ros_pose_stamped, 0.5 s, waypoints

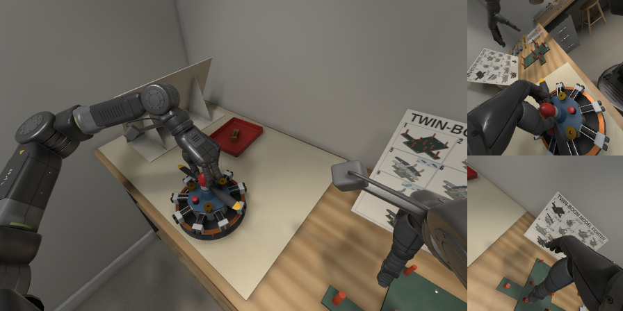R 528 -231 1073, 0 0 -100, 100 0 0, 96, tips 15 -12 123, 21 106 124, 4 106 125, -13 107 122, -28 104 102. L 478 161 986, 0 0 -100, -7 100 0, 27, tips 15 -24 124, 24 -67 125, 6 -67 125, -10 -43 56, -22 -42 51. Base. Camera 282 -162 1398, 51 53 -68, 67 -74 -8
right_pose: {position: {x: 0.5281, y: -0.2315, z: 1.0735}, orientation: {x: -0.707, y: -0.707, z: 0.001, w: 0.001}}
right_gripper: {position: 0.0960}
right_thumb: {thumb_x: 0.0149, thumb_y: -0.0120, thumb_z: 0.1231}
right_index: {index_x: 0.0211, index_y: 0.1056, index_z: 0.1242}
right_middle: {middle_x: 0.0039, middle_y: 0.1063, middle_z: 0.1253}
right_ring: {ring_x: -0.0125, ring_y: 0.1067, ring_z: 0.1216}
right_little: {little_x: -0.0281, little_y: 0.1044, little_z: 0.1022}
left_pose: {position: {x: 0.4781, y: 0.1613, z: 0.9856}, orientation: {x: 0.034, y: -0.999, z: 0.002, w: 0.002}}
left_gripper: {position: 0.0275}
left_thumb: {thumb_x: 0.0149, thumb_y: -0.0242, thumb_z: 0.1242}
left_index: {index_x: 0.0239, index_y: -0.0669, index_z: 0.1253}
left_middle: {middle_x: 0.0062, middle_y: -0.0665, middle_z: 0.1252}
left_ring: {ring_x: -0.0101, ring_y: -0.0427, ring_z: 0.0557}
left_little: {little_x: -0.0218, little_y: -0.0416, little_z: 0.0510}
base: {forward: 0.0000, left: 0.0000, turn_left: 0.000}

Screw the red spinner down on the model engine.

right_pose: {position: {x: 0.5273, y: -0.2311, z: 1.0739}, orientation: {x: -0.707, y: -0.707, z: 0.000, w: 0.001}}
left_pose: {position: {x: 0.4772, y: 0.1618, z: 0.9852}, orientation: {x: 0.472, y: -0.881, z: -0.002, w: -0.001}}
left_gripper: {position: 0.0377}
left_thumb: {thumb_x: 0.0147, thumb_y: -0.0196, thumb_z: 0.1243}
left_index: {index_x: 0.0239, index_y: -0.0723, index_z: 0.1253}
left_middle: {middle_x: 0.0062, middle_y: -0.0729, middle_z: 0.1253}
left_ring: {ring_x: -0.0100, ring_y: -0.0400, ring_z: 0.0625}
left_little: {little_x: -0.0209, little_y: -0.0394, little_z: 0.0564}
